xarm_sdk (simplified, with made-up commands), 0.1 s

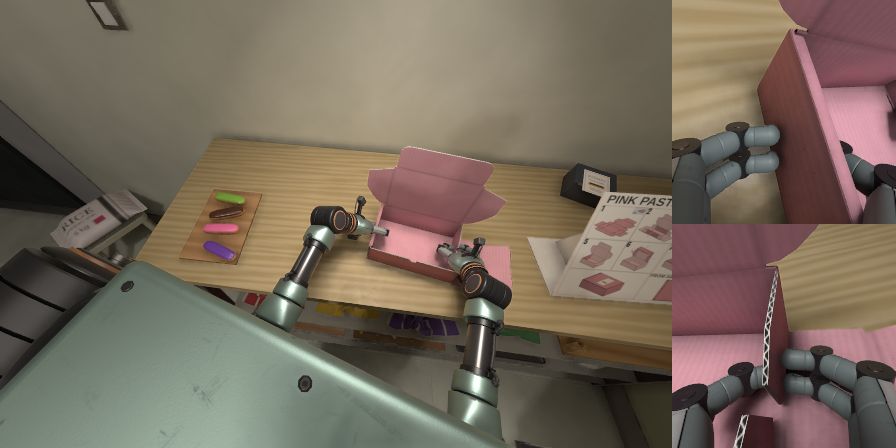R 610 -143 18, 78 21 -59, 19 -98 -9, 0, tips 0 -10 129, 12 6 129, -12 6 131. L 574 93 21, 57 -43 -70, -20 -90 40, 12, tips 0 18 127, 12 -11 128, -12 -11 128. Base. Camera 114 30 696, 52 23 -82, 41 -91 0
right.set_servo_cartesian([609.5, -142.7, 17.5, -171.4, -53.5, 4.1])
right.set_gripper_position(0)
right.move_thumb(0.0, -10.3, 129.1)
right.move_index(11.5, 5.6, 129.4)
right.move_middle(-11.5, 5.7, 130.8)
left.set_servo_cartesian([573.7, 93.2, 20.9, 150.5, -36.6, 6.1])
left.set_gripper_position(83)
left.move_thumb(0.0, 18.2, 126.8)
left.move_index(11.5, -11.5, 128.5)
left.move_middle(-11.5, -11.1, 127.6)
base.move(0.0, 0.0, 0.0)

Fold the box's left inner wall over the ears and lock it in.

right.set_servo_cartesian([609.6, -140.0, 6.5, -170.9, -54.6, 4.0])
right.move_thumb(0.0, 2.2, 121.5)
right.move_index(11.5, -3.3, 125.6)
right.move_middle(-11.5, -4.1, 124.2)
left.set_servo_cartesian([567.8, 90.2, 18.8, 149.1, -34.8, 4.9])
left.set_gripper_position(0)
left.move_thumb(0.0, 17.2, 125.8)
left.move_index(11.5, -9.5, 127.5)
left.move_middle(-11.5, -9.1, 126.6)
base.move(0.0, 0.1, 0.0)
